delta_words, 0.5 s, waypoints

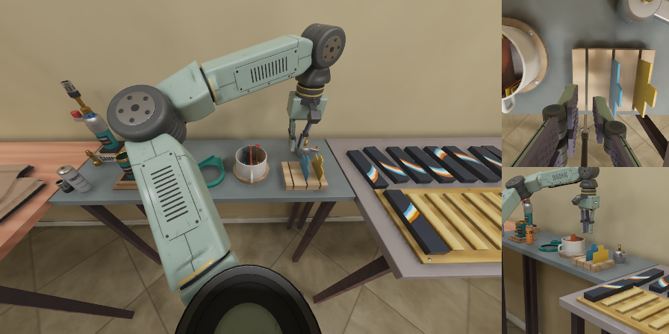R 140 313 417, -1 100 0, 100 1 2, 15. Camera 466, 0 71 71, 100 0 0

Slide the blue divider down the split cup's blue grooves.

R right 48 down 24 near 10 tipaway 0
